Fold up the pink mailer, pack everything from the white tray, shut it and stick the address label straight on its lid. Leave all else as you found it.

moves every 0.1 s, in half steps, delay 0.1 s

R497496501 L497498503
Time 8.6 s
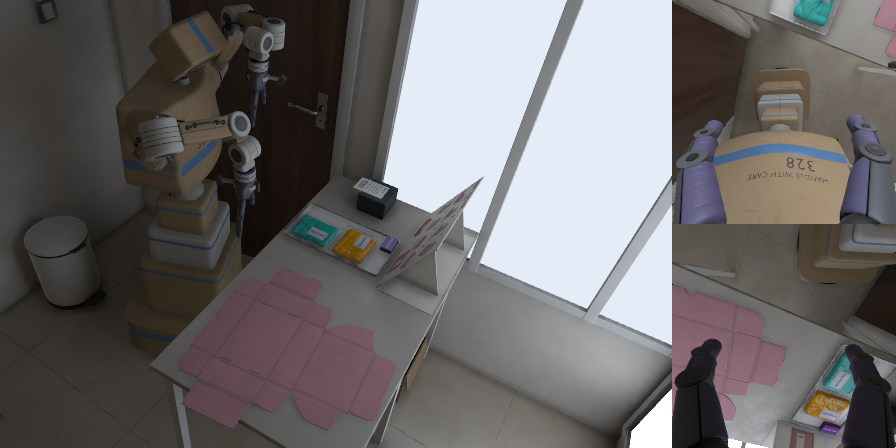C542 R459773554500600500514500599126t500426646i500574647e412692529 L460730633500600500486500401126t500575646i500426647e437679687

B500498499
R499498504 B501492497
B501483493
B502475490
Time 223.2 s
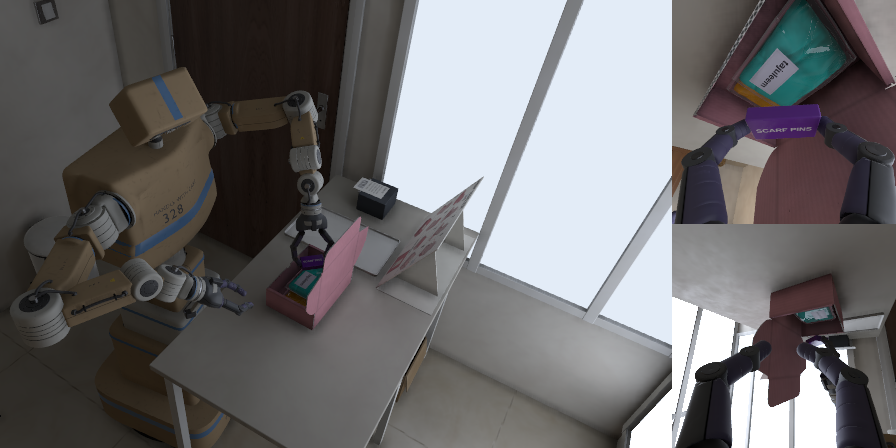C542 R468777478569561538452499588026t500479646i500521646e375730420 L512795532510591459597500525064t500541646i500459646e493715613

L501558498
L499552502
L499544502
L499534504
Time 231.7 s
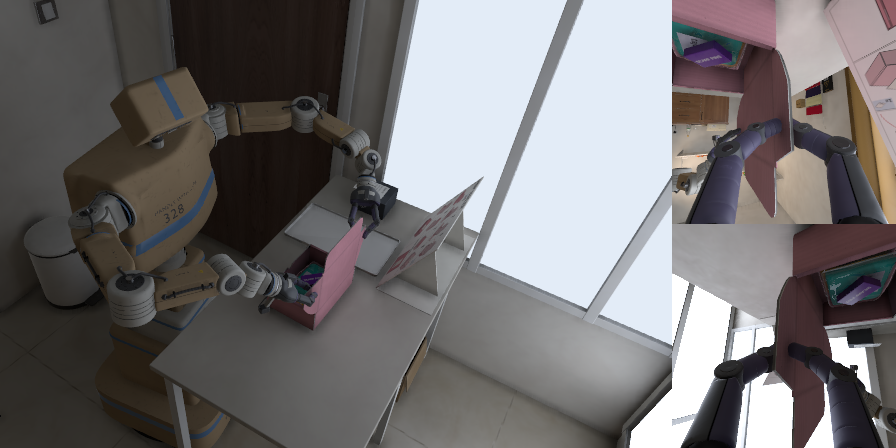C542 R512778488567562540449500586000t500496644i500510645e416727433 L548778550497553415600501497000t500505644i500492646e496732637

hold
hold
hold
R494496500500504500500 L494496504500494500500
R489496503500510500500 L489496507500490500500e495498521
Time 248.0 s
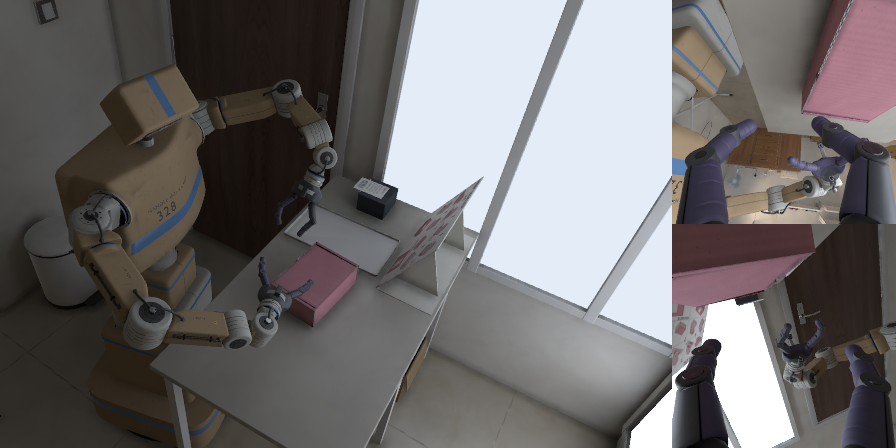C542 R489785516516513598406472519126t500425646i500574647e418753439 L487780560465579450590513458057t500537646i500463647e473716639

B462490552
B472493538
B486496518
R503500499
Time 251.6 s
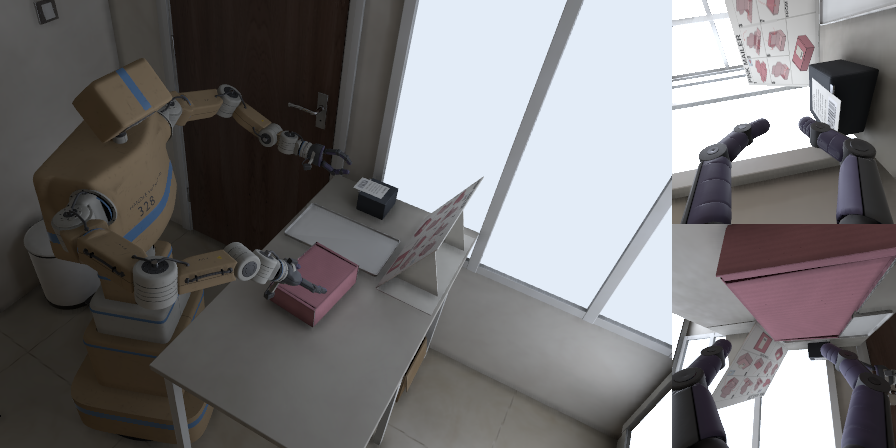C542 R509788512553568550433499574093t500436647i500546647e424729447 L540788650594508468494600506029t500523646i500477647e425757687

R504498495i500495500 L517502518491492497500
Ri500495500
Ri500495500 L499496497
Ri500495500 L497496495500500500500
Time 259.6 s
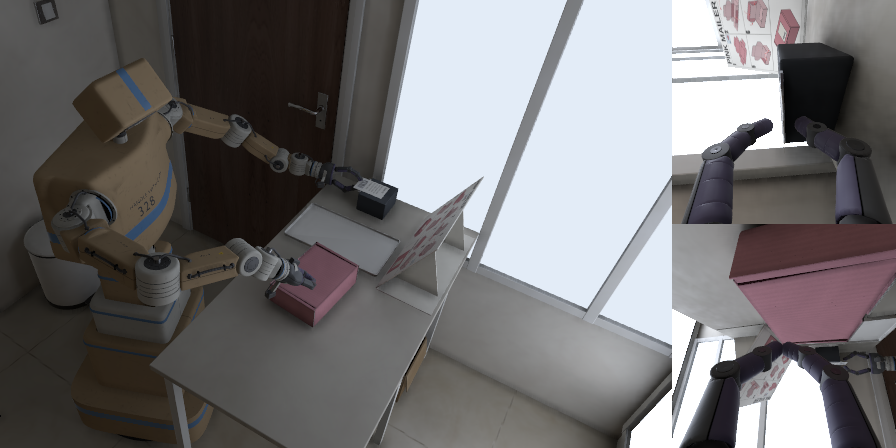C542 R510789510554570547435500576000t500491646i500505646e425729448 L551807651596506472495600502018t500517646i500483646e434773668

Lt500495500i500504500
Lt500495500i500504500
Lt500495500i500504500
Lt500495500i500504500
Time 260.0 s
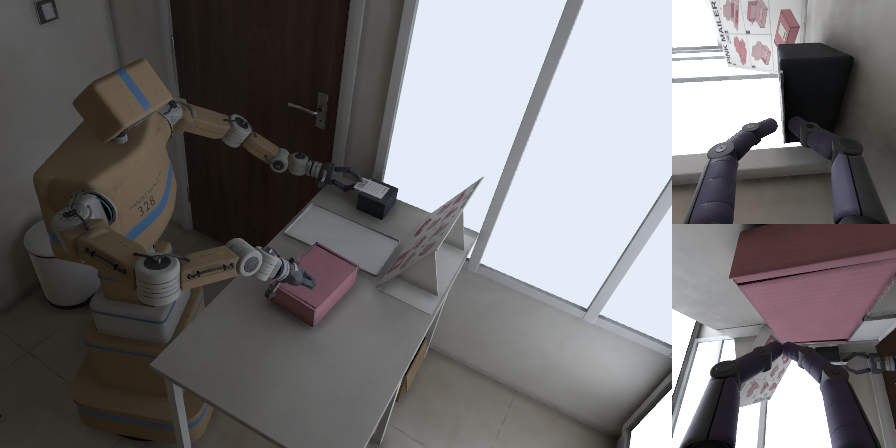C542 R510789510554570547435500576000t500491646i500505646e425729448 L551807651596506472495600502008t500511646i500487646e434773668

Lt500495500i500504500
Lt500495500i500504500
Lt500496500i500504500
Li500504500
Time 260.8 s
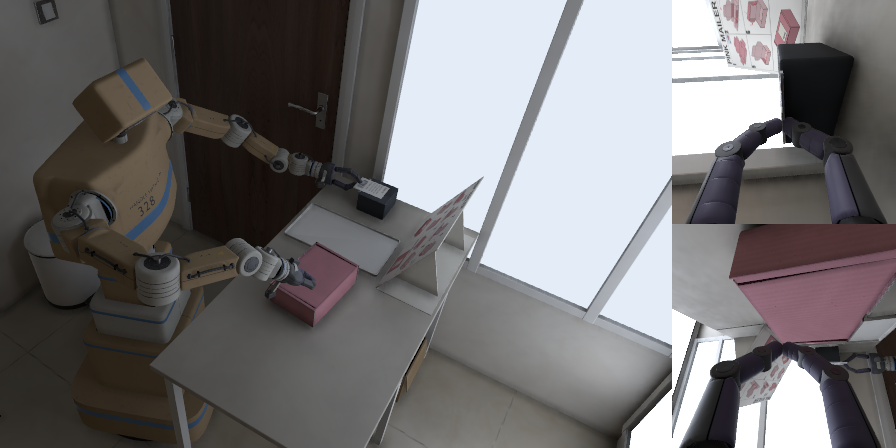C542 R510789510554570547435500576000t500491646i500505646e425729448 L551807651596506472495600502000t500504645i500493645e435773668

Lt500471479i500541468
Ri500497498 L494490498
L494484500t500472480
Rt500502498 L494474500
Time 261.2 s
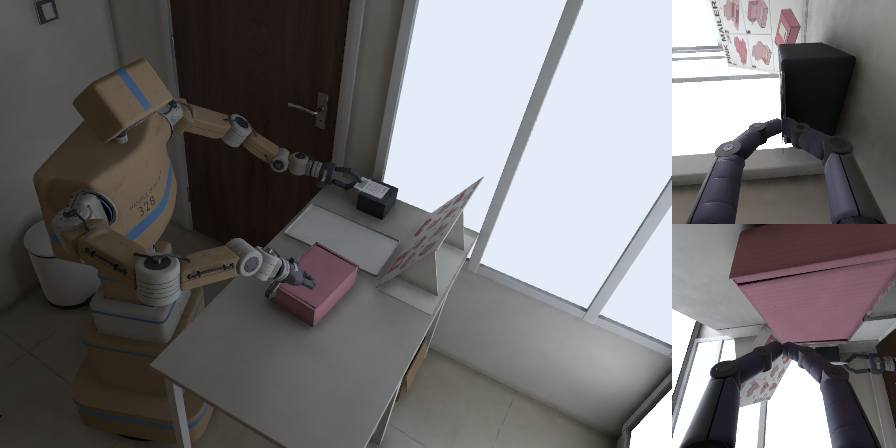C542 R510789510554570547435500576000t500491646i500505646e425729448 L551806651596506472495600502000t500503644i500493645e434773669

L494466500
L497456497e503472518
R498498499 L499448497e502466520
L496442492e499464523
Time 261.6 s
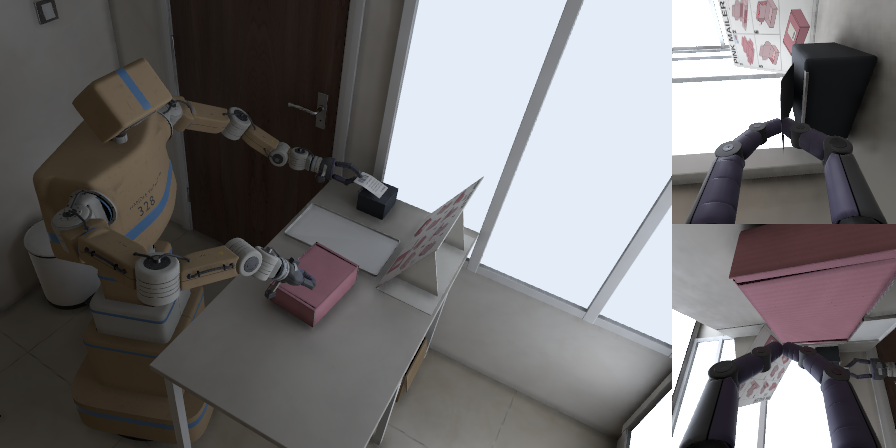C542 R510789510554570547435500576000t500491645i500505646e425729448 L551798651596506472495600502000t500503644i500493645e433767675

L492444480
L482454458501502503500
L474464439503502505500
L468474420504502506500
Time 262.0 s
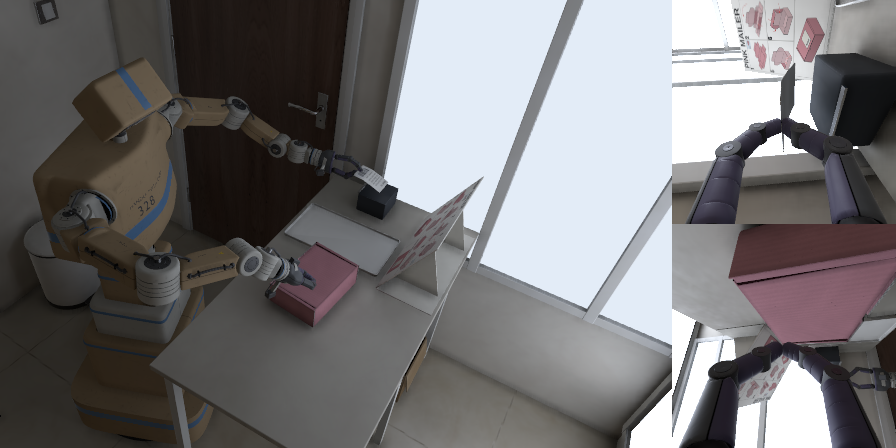C542 R510789511554570547435500576000t500491645i500505646e425729448 L548789643596508471493600502000t500503644i500493645e431760680

L465480408504504506500
L463484403504504506500e513490492
L463484403504504508500
L463488403506504508500
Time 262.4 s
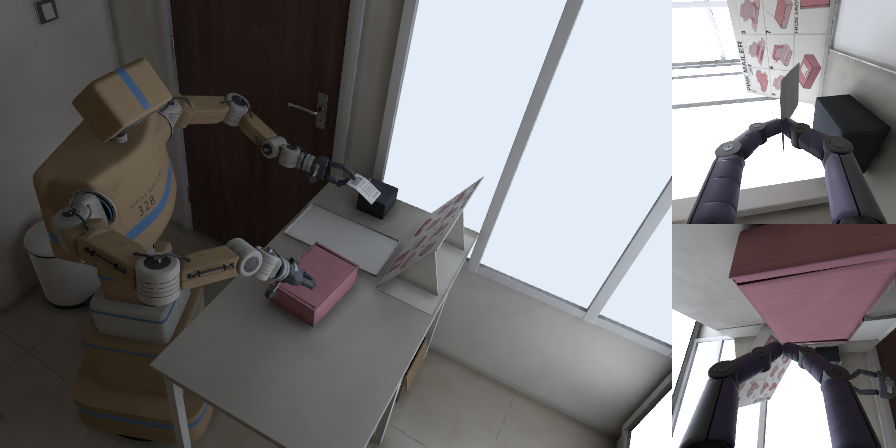C542 R510789510554570547435500576000t500491645i500505646e425729448 L540786623594513470488599506000t500503644i500493645e433758680

L463490401506504508500
L463492401504504506500
L463492401504504506500e532506460
L461496401504502508500e534506454
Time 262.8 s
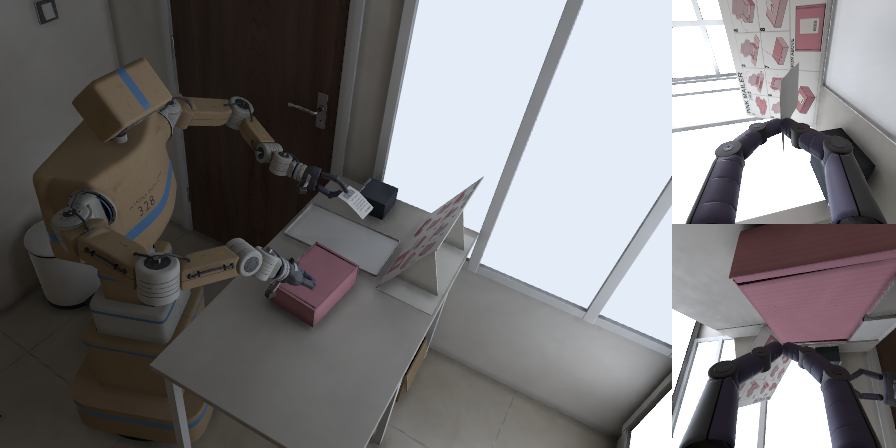C542 R510789510554570547435500576000t500491645i500505646e425729448 L533785602593519468483598510000t500503644i500493645e438759674

L463498403504502508500e534508450
L461500401504504508500e534512444
L463500403504504508500e533510439
L463500403504502508500
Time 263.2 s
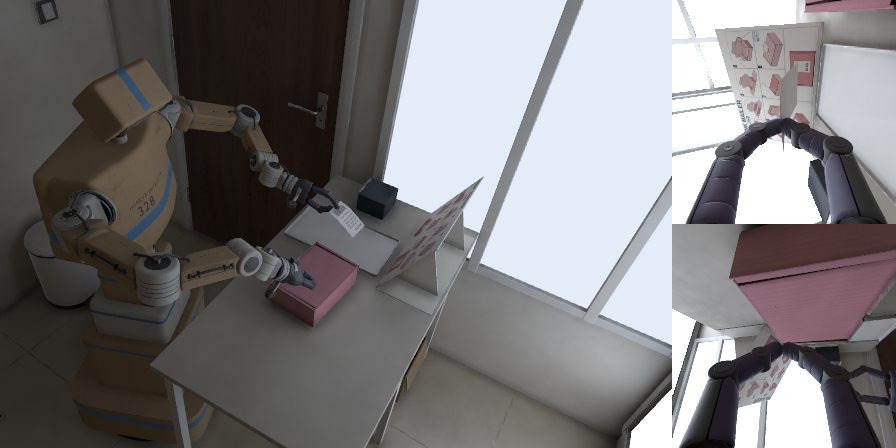C542 R510789510554570547435500576000t500491645i500505646e425729448 L525785581591525467478597513000t500503644i500493645e445761662

L464502406506502506500
L462502405506502506500
L462500405504502508500
L462500405504504508500e515514418
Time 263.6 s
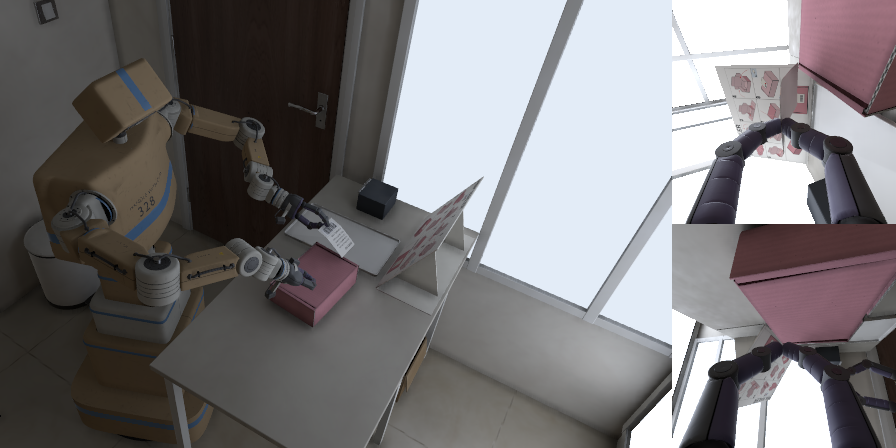C542 R510789510554570547435500576000t500491645i500505646e425729448 L518786561589531467473595517000t500503644i500493645e450765647

L463502403504504508500e510512413
L465502410504502506500
L465502415504502508500
L472498434503502505500
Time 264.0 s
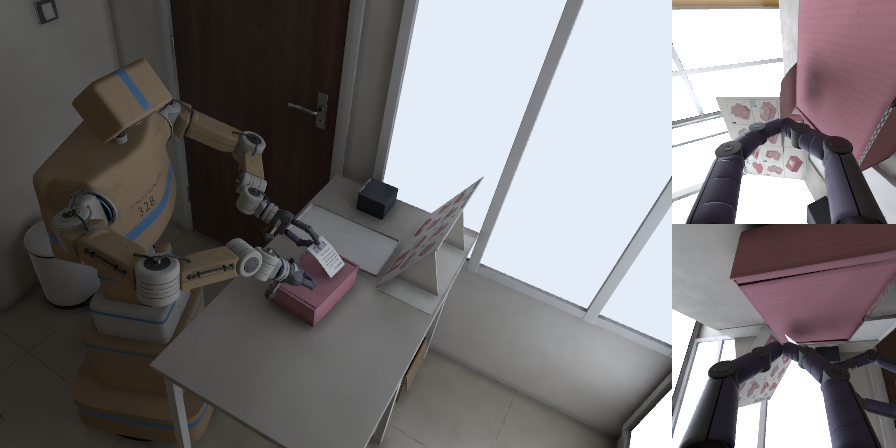C542 R510789510554570547435500576000t500491645i500505646e425729448 L511788541586537466469593521000t500503644i500493645e451767628

L480498458501502503500
L489498482
hold
hold
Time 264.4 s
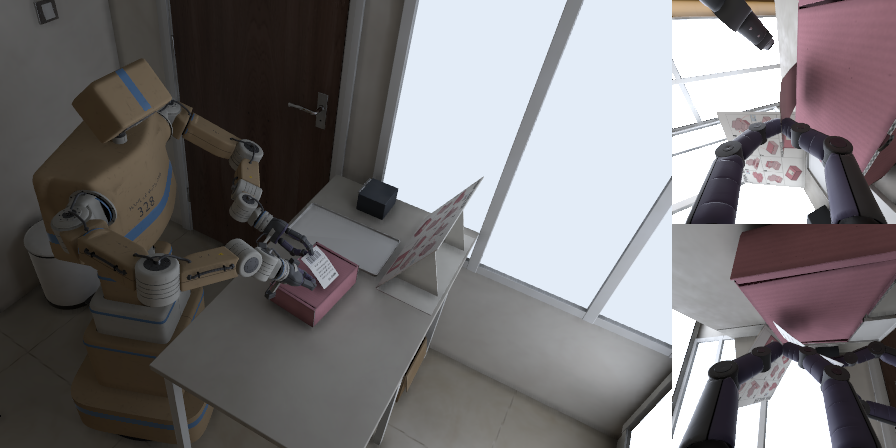C542 R510789510554570547435500576000t500491645i500505646e425729448 L508788535586538466468592521000t500503644i500493645e450768623

hold
hold
L499498504
L500498506
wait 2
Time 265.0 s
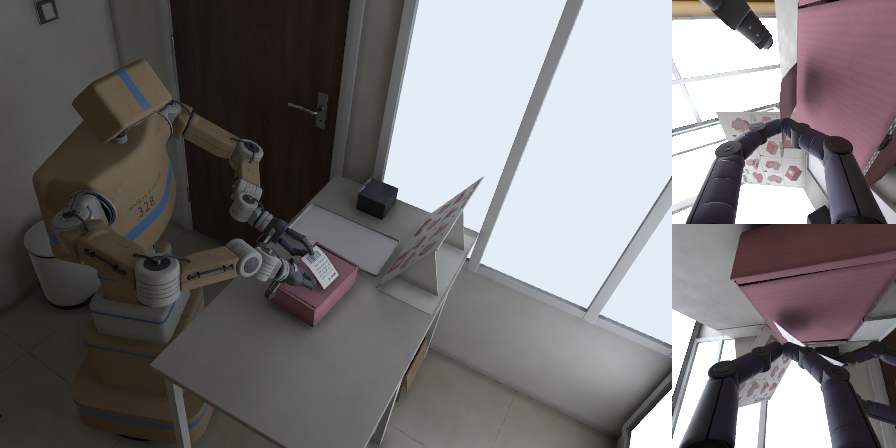C542 R510789510554570547435500576000t500491645i500505646e425729448 L508788535586538465468592521000t500503644i500493645e450768623

hold
R501500509 L497504503
R507506517 L495512503
R515510526 L494518504
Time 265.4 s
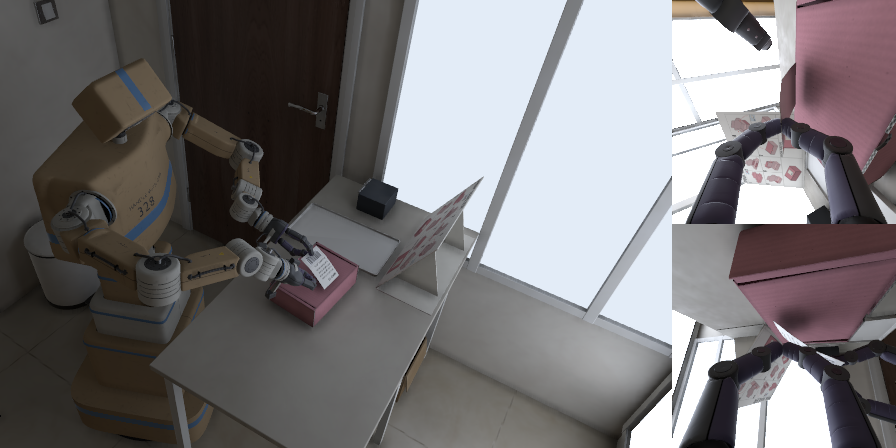C542 R511790511554570547435500576000t500491645i500505646e426729450 L508789535586538465468592521000t500503644i500493645e450768623

R517514531 L494522506
R518516534 L491524508
R518514534 L491522509
R519514532 L491518509
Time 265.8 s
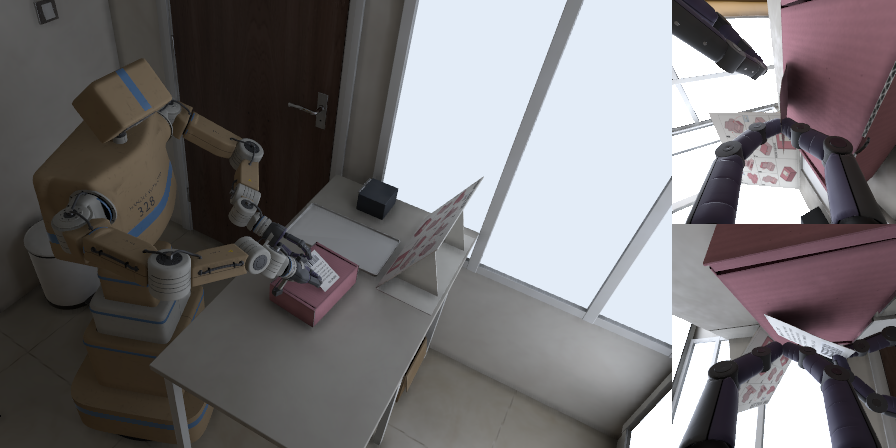C542 R515793518554570547434500575000t500491645i500505646e430732457 L507795537586538465468592521000t500503644i500493645e450768624

R519516532t500502500 L491514508
R514518528 L492510506
R511520523 L492508504
R509522518t500502499i500496499 L495504503
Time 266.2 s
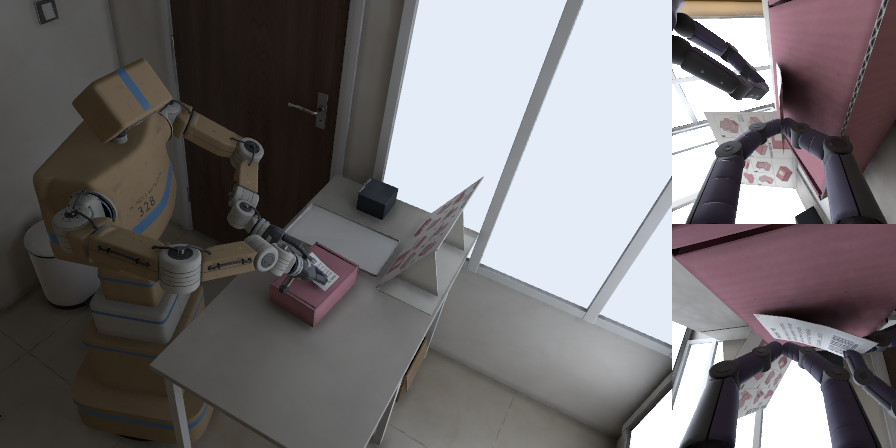C542 R519798524554570547435500576000t500491645i500505646e434735463 L505798538586538465468592521000t500503644i500493645e450768625

R506524515
R502522507 L497498501
R501518504
R499516504e503510511
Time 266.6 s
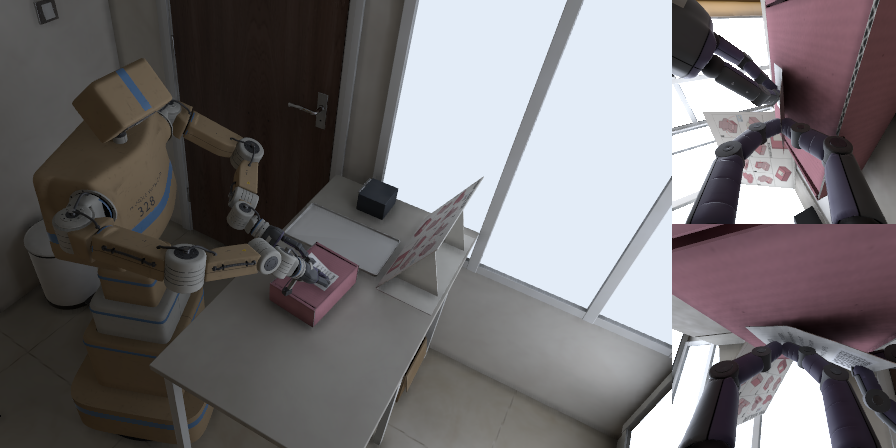C542 R521803525554569547435500576000t500491645i500505646e435738466 L505798538586538465468592521000t500503644i500493645e450768625

R496520501t500507497i500489494e506506513
R496526501t500519490i500472482e504514512
R496534501t500529482i500460467
R493538502t500529481i500459466
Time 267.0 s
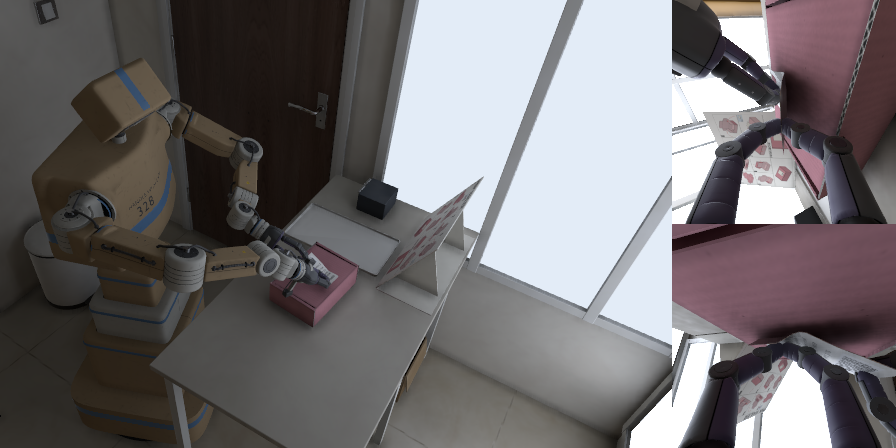C542 R521803525556568548435501576000t500493643i500503645e435739467 L505798538586538465468592521000t500503644i500493645e450768625

R493540502
Rt500528482
R491540501
R499500502500500500500i500458467 L501498503
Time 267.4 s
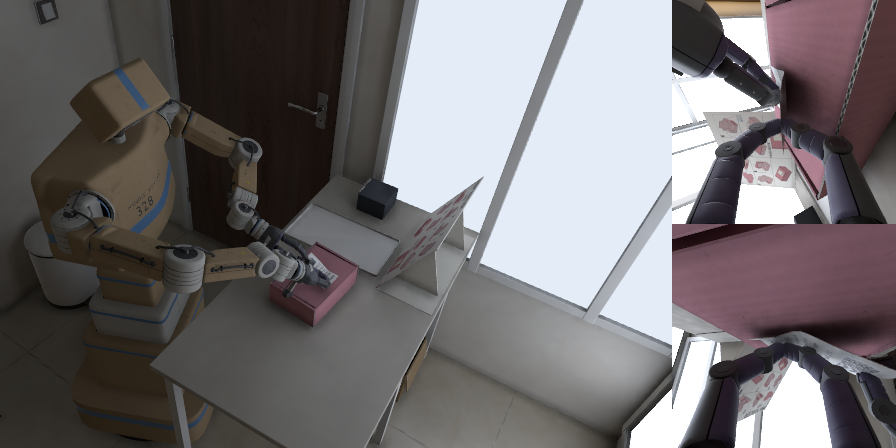C542 R521803526557567548435501576000t500494643i500503644e435739467 L505798538586538465468592521000t500503644i500493645e450768625

hold
R501500503t500529482 L499498502t500473482i500541468
hold
hold
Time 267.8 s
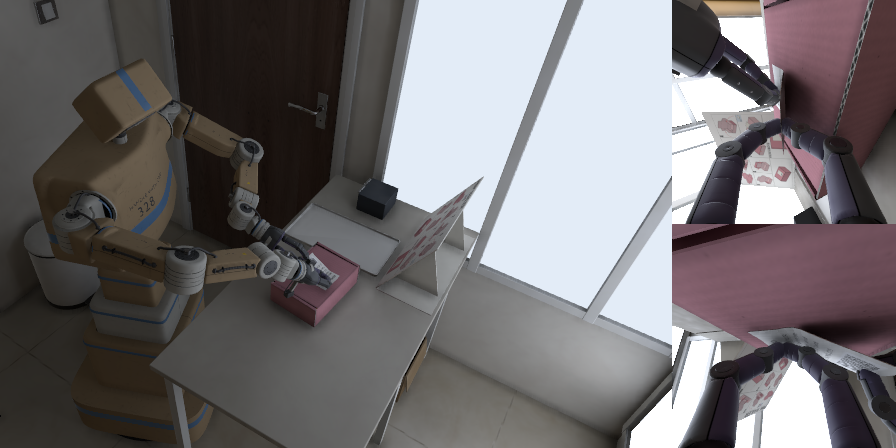C542 R522803526557567548435501576000t500494644i500503645e435739466 L506799538586538465468592521000t500503644i500493645e450768625

hold
Lt500474482i500540469
R496508501 L496496501t500487493i500522488
R496514501 L494494500t500501500i500500501
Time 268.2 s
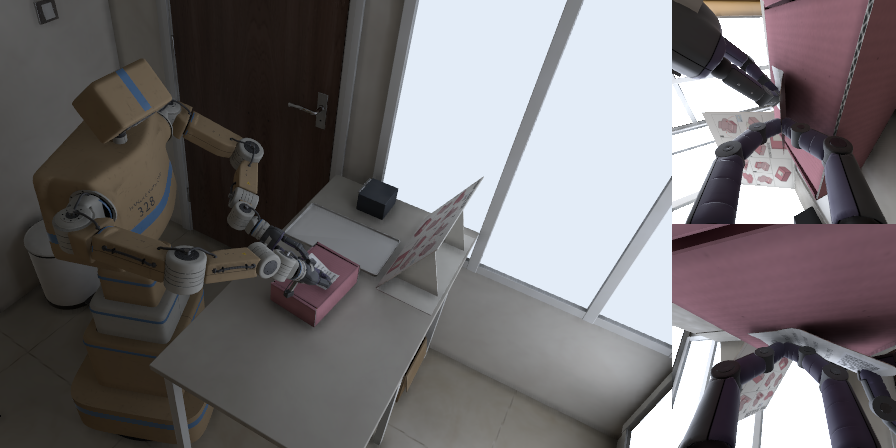C542 R522803526557567548435501576000t500494644i500504645e434739466 L506799538586538465468592521000t500503645i500493645e450768625

R496520501 L494494500t500502500i500498500
R496526501 L494494500t500504500i500496500
R496528501 L496494501t500508500i500492500
R496530501 L497494501t500509499i500493500
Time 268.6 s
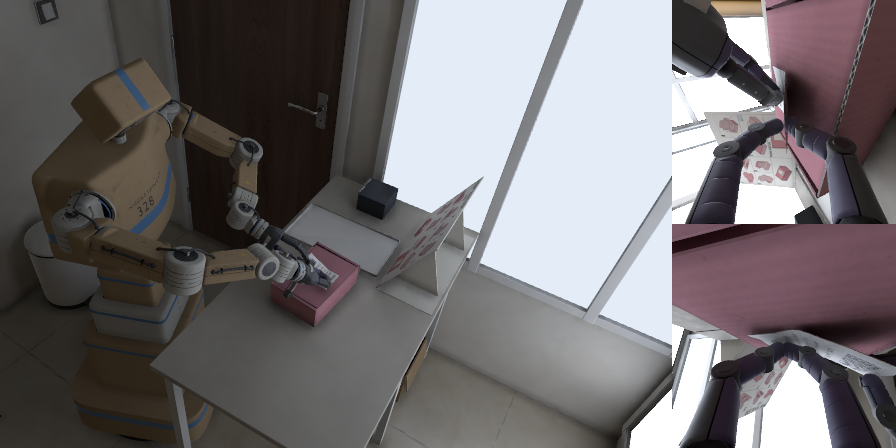C542 R522803526558565549435501576000t500495644i500504645e434740466 L505798538586538466468592521004t500511646i500490646e450768625

R496532501 Lt500508499i500495501
Lt500505499
hold
hold
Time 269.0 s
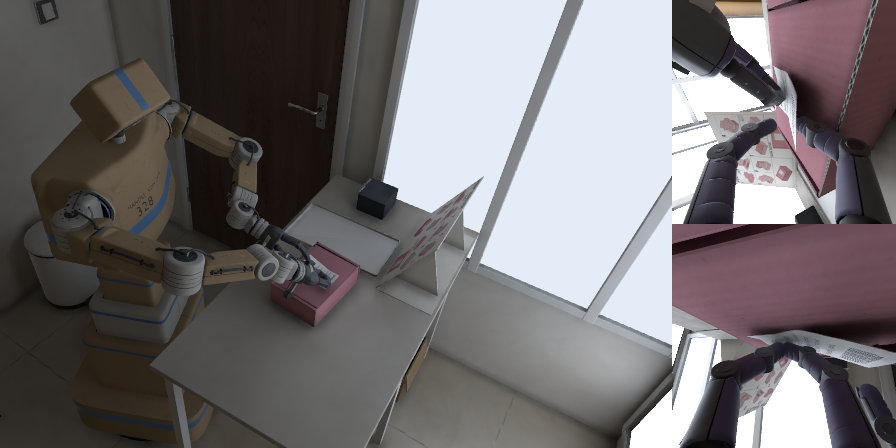C542 R522803526558565549435501576000t500495644i500504645e434740466 L505798538586538465468592521019t500520646i500485646e450768625

L495496503t500498499
hold
L492496504t500496499
L489498507t500495499
L489498509
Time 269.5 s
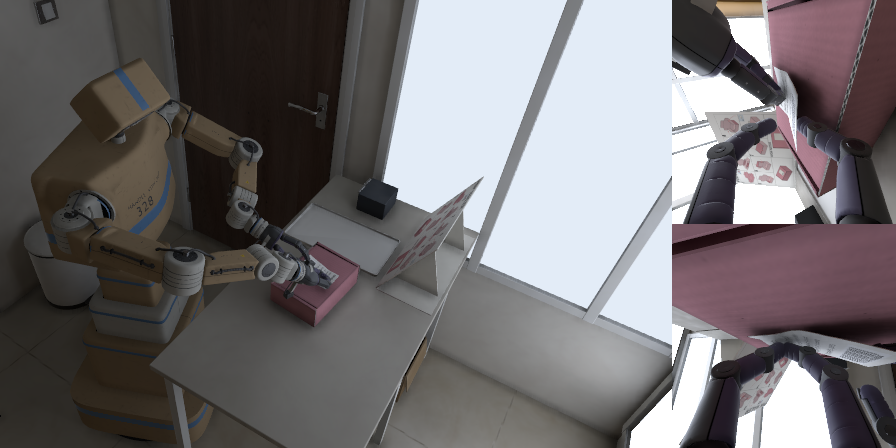C542 R522803526558565549435501576000t500495644i500504645e434740466 L505797538586538465468592521019t500520646i500485647e450768625

L489496509t500494499
L488494511
L485494512t500494498
L480496516t500494497
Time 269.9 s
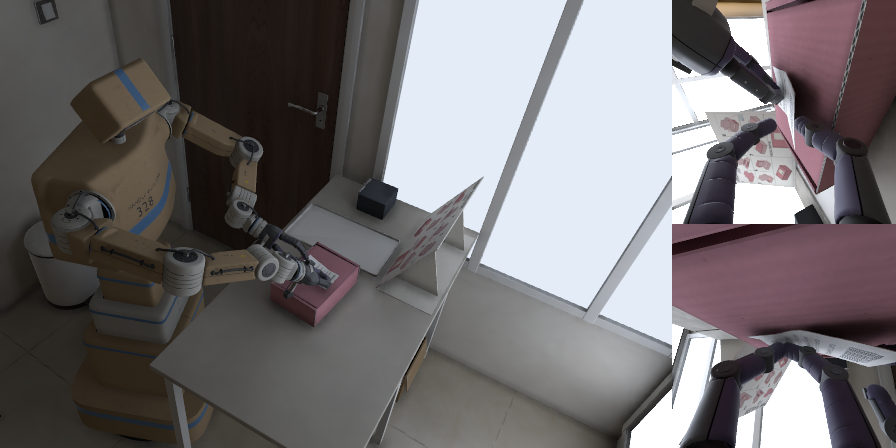C542 R522803526558565549435501576000t500495644i500504645e434740466 L503797538586538465468592521017t500519647i500485647e451768626

L472496520t500493497
L465494524
L465494524t500498499
L477498520t500503501
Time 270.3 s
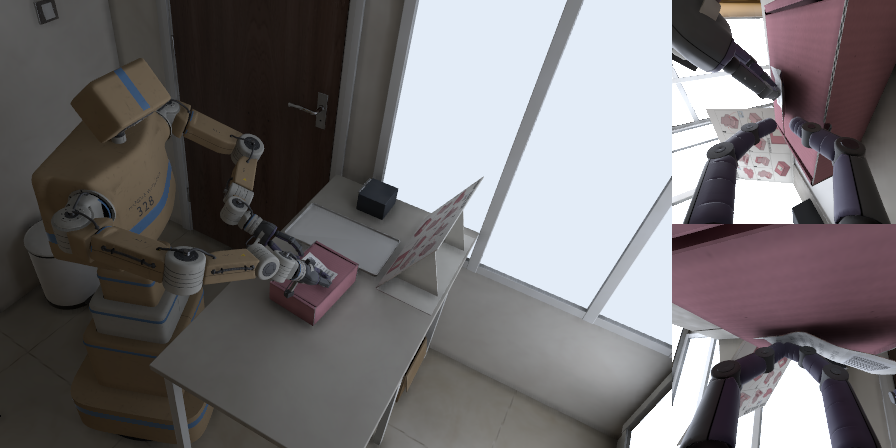C542 R522803527558565549435501576000t500495644i500504645e435741466 L498797542586538465468592521011t500512645i500485647e452765630

L484500511
L492498506
L497498503
hold
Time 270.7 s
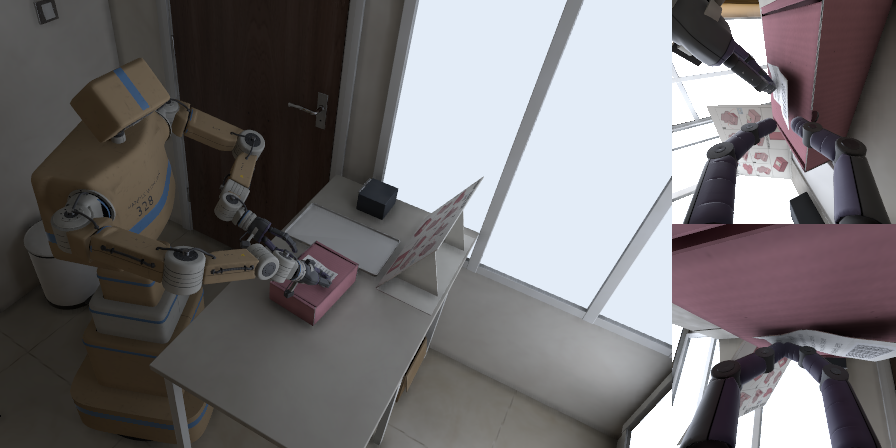C542 R522803526558565549435501576000t500495643i500504645e435741466 L495797544586538465468592521014t500516646i500485647e452764631

hold
hold
hold
L501498498
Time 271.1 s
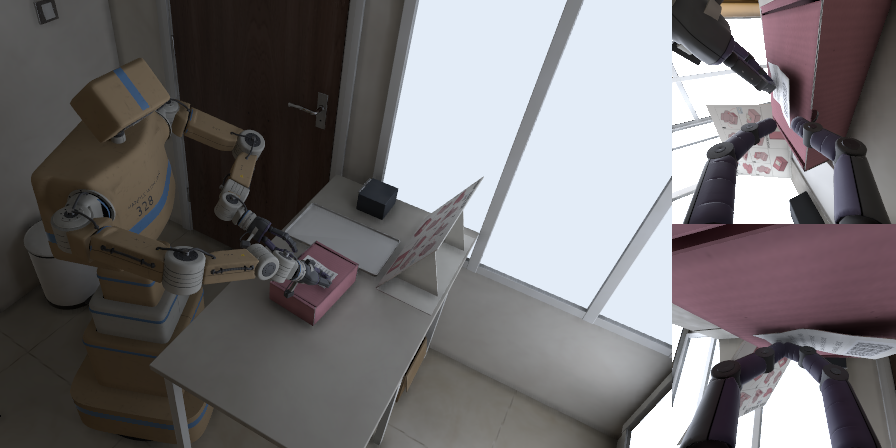C542 R522803526558565549435501576000t500495643i500504645e435741466 L495797545586538465468592521014t500516646i500485647e452764631

L501498496
hold
hold
hold
